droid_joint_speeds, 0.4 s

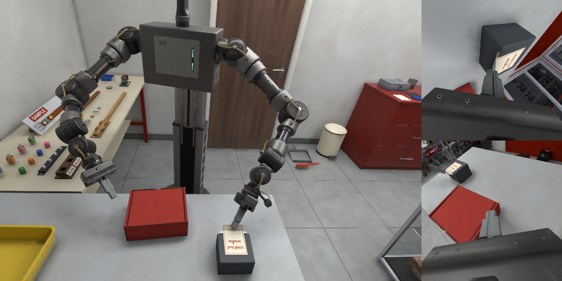R joints 57 24 -74 69 -33 1 -127, 662 -52 170, 36 71 -60, 89 -45 0, 0. L joints 35 55 -66 82 -12 -9 4, 604 396 91, 69 -29 -67, 73 21 66, 0. Torso joints 919. Base. Camera 1167 384 809, -83 -15 -54, -23 97 7

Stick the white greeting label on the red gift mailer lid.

[0.00, 0.00, 0.00, 0.00, 0.00, 0.00, 0.00, 1.00, 0.08, 0.04, 0.03, 0.05, -0.12, -0.03, 0.05, 1.00, 0.000, 0.000, 0.000, 0.000]
